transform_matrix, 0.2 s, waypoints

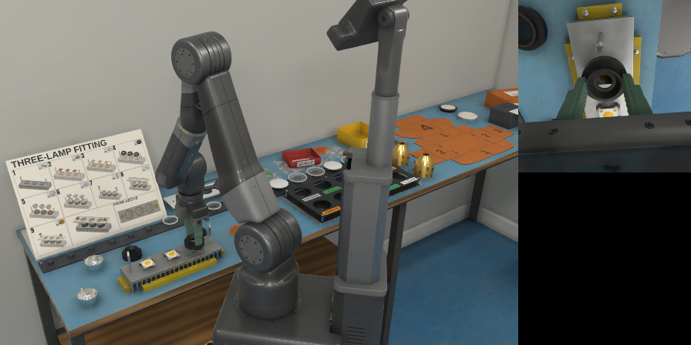R 313 -220 80, 0 0 -100, -70 71 0, 42. Base. Camera -124 1055 975, 17 -87 -46, -98 -19 -1
matrix: -0.711 -0.703 0.001 0.313 -0.703 0.711 0.003 -0.220 -0.002 0.002 -1.000 0.080; gripper: 0.042
base: 0.000 0.000 0.000

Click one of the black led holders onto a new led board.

matrix: -0.711 -0.703 -0.001 0.314 -0.703 0.711 -0.003 -0.220 0.003 -0.002 -1.000 0.067; gripper: 0.033
